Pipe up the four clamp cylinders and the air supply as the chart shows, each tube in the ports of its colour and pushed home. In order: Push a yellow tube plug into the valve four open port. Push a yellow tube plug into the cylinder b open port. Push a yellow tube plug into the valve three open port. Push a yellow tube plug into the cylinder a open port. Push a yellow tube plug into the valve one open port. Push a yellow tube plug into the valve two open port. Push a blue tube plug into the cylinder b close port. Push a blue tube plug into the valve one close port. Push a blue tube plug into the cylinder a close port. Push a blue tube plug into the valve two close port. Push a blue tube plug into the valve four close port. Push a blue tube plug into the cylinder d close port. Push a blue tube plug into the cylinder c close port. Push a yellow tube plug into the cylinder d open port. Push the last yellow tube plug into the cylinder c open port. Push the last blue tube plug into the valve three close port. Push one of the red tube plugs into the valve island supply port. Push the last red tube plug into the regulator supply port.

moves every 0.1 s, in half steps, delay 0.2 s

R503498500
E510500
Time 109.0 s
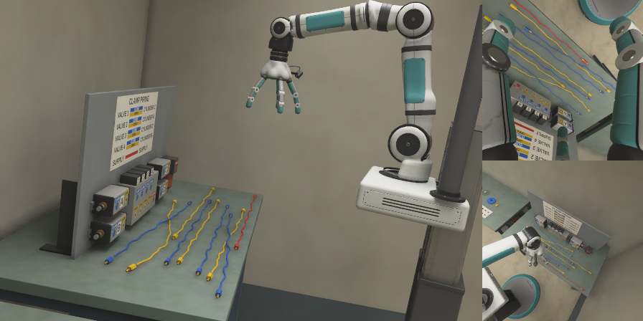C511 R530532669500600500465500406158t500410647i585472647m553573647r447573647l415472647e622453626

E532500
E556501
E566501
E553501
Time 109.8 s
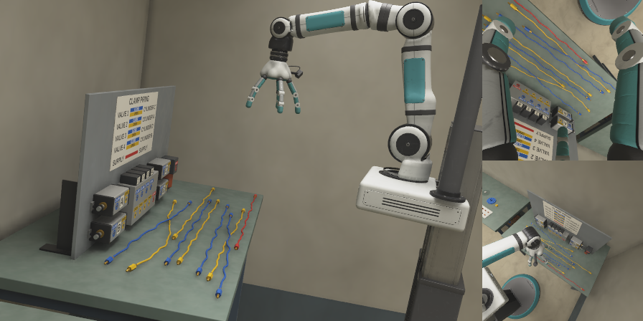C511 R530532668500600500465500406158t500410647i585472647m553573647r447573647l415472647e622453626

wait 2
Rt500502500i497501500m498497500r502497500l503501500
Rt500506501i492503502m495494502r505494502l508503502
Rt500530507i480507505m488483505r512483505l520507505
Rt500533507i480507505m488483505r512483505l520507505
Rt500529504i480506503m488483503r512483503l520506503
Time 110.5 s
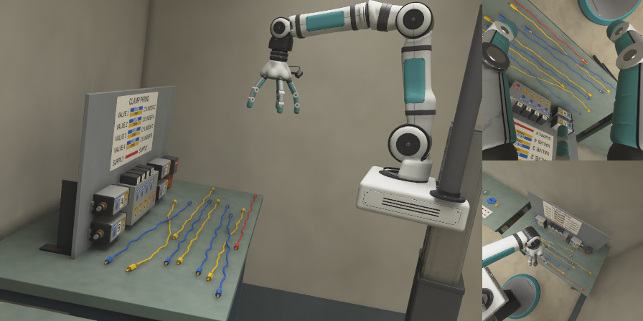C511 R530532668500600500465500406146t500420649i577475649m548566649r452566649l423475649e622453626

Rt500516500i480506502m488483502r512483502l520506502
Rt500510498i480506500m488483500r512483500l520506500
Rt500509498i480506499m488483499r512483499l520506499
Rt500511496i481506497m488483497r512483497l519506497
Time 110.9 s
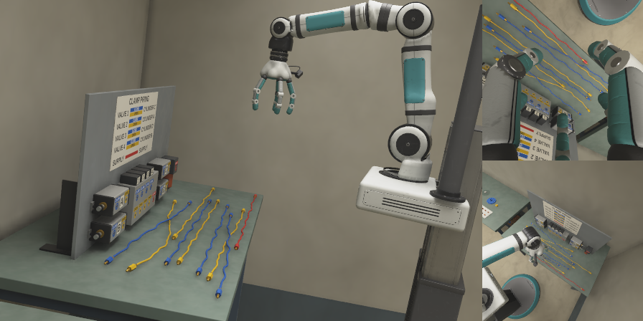C511 R530532668500600500465500406091t500451653i552483652m532544652r468544652l448483652e622453626

Rt500512495i481506496m488484496r512484496l519506496
Ri483506495m489485495r511485495l517506495
hold
Rt500501499i494502498m496495498r504495498l506502498
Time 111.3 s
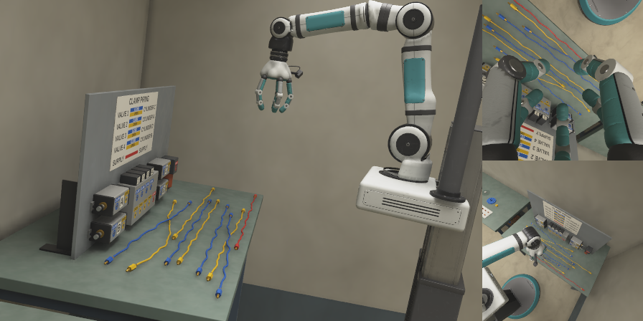C511 R530532668500600500465500406046t500465647i527491648m517523648r483523648l473491648e622453626

hold
R505498502
R506498503
hold
hold
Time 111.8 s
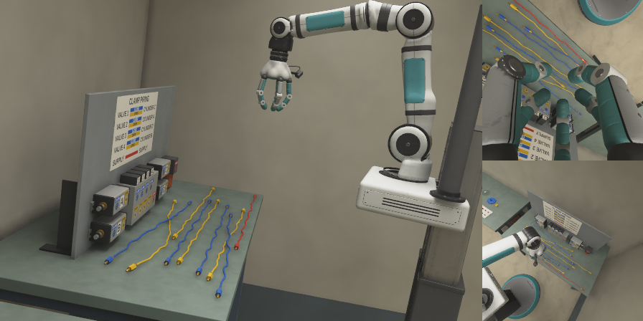C511 R531532669500600500465500406040t500465647i523492646m515520646r485520646l477492646e622453626

R503498501
hold
B503498503
B511494510
B522489521
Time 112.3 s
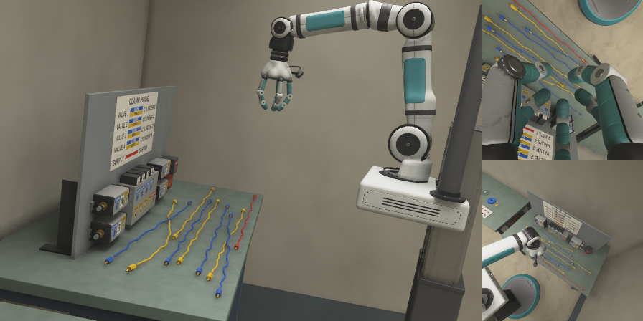C511 R530531668500600500465500406040t500465647i523492646m514520646r486520646l477492646e622453626

B533483530
B541479538
B546477542
B546477543
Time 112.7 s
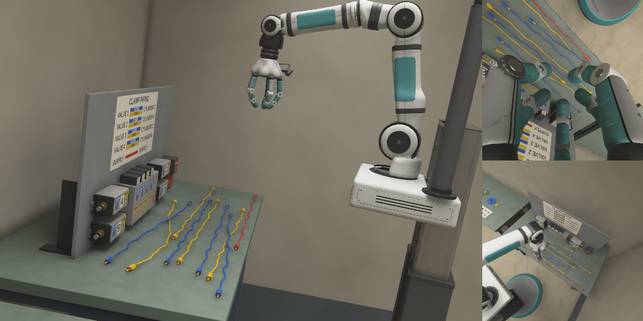C511 R517532669500600500473500404040t500465647i523492646m514520646r486520646l477492646e611453635

B543478541
B537481535
B529486527
B518491517
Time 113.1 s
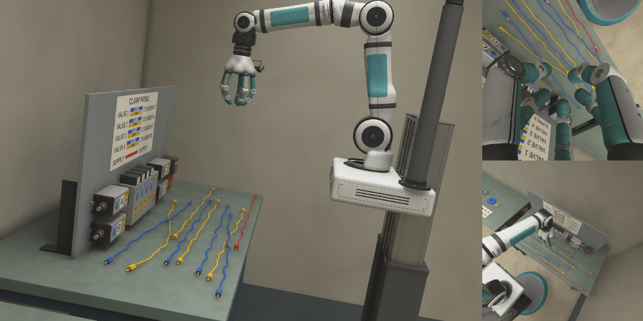C511 R496532668500600500485500401040t500465647i523492646m514520646r486520646l477492646e594453645

hold
hold
hold
hold
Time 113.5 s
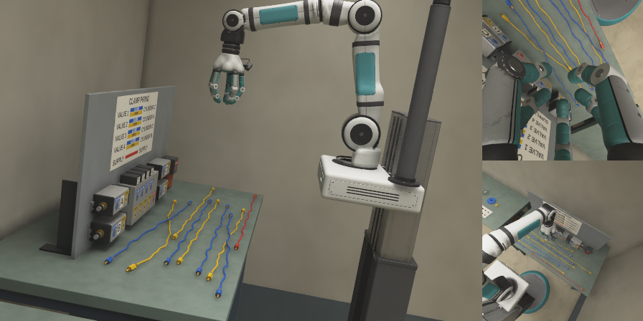C511 R492532667500600500488500401040t500465647i523492646m514520646r486520646l477492646e591453647

hold
hold
hold
hold
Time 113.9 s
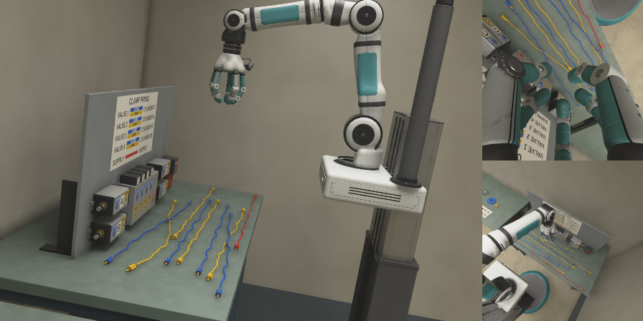C511 R491532667500600500488500401040t500465647i523492646m514520646r486520646l477492646e590453647

R504500501
R502510501e500510500
R502524501e500526500
R502538501e500538500
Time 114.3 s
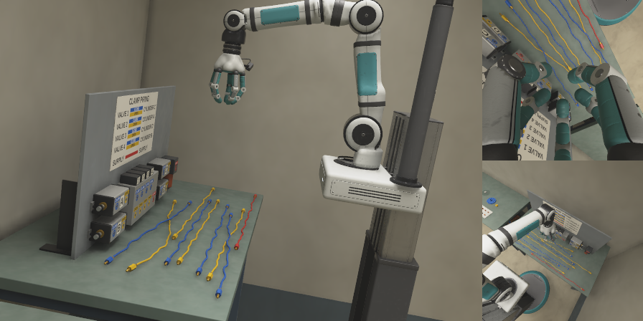C511 R491534667500600500488500401040t500465647i523492646m514520646r486520646l477492646e590453647

R502548501e498542501
R502548501e498542501
R502544501e500542500
R502538501e500542500
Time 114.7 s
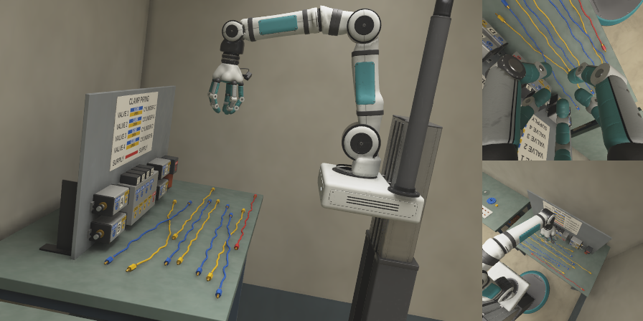C511 R491543667500600500488500401040t500465647i523492646m514520646r486520646l477492646e590462647

R502538501e500542500
R502540501e500542500
R502540501e500542500
R502536501e500542500
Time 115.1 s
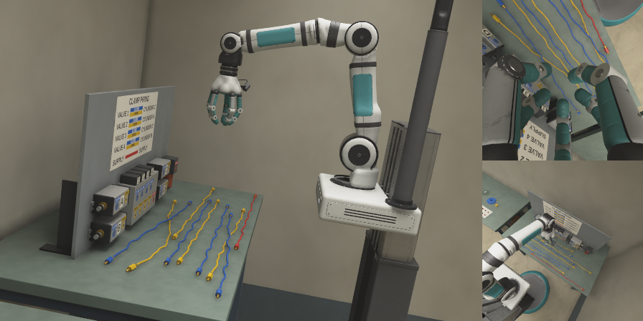C511 R491552667500600500488500401040t500465647i523492646m514520646r486520646l477492646e590471647

R502526501e502542499
R503512503
hold
R502498501
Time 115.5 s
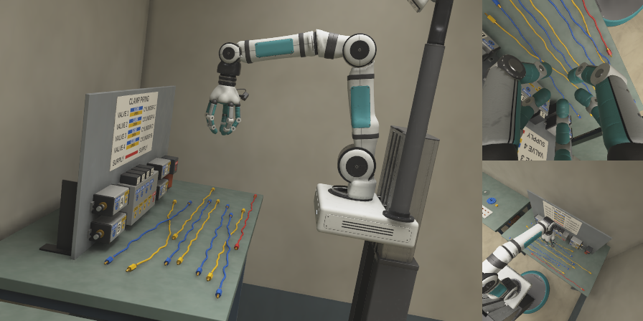C511 R491558667500600500488500401040t500465647i523492646m514520646r486520646l477492646e590479647

hold
hold
R498516517499500498500
R492536533
R485554550501498498500
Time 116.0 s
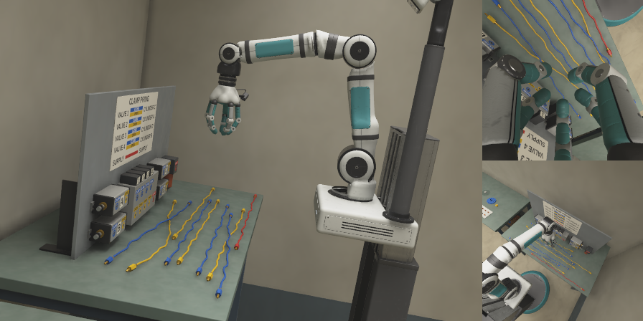C511 R491559668501600500488500401040t500465647i523492646m514520646r486520646l477492646e589479648

R481566559501494498500
R478572564502492499500
R478574562502490501500
R479572562502488501500
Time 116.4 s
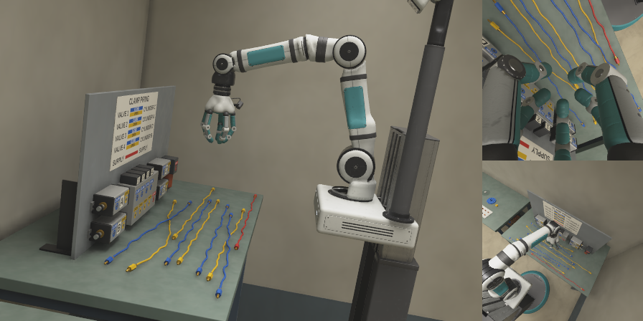C511 R487571678503600500490501400040t500465647i523492646m514520646r486520646l477492646e579481652

R479572562505488503500
R477572560505488505500
R475572559503488503500
R473572559503488503500
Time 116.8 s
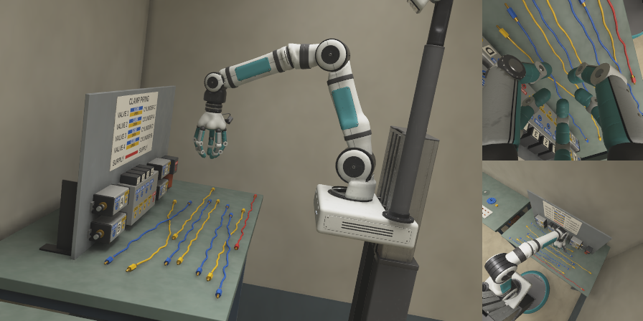C511 R481589693501600503500503400040t500465647i523492646m514520646r486520646l477492646e568486658

R470572556505490503500
R472558543502494501500
R476542527
R485520514
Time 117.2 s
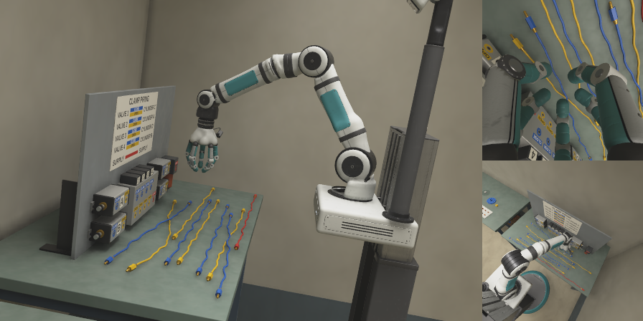C511 R476603704500600504507504400040t500465647i523492646m514520646r486520646l477492646e557494665

R497506503
R502498499
hold
hold
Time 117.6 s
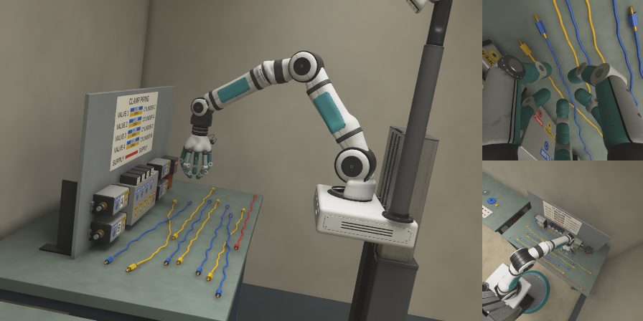C511 R473607706500600504507504400040t500465647i523492646m514520646r486520646l477492646e555496667

hold
R502498499
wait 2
R494510508499498504500
R486526516498498509500
R478540527495500514500
R472550535495500518500
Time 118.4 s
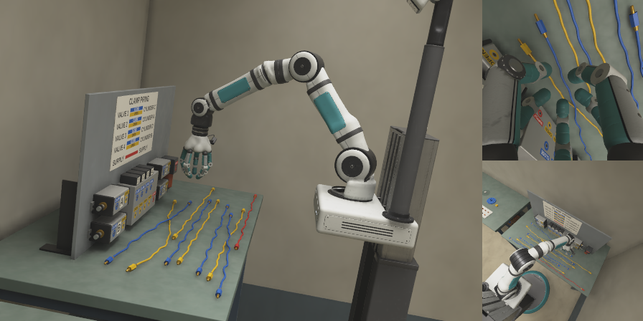C511 R471609707498600504508504400040t500465647i523492646m514520646r486520646l477492646e553497668

R471554537495500518500
R472552535496500518500
R477544529496498516500
R483532521497498513500
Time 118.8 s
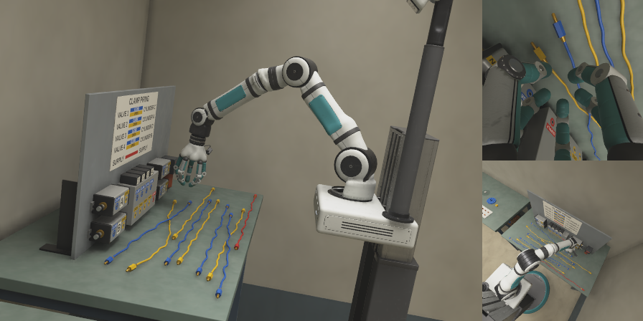C511 R464621715485599500508501400040t500465647i523492646m514520646r486520646l477492646e549504674

R492514510498500509500
R501504502
hold
hold
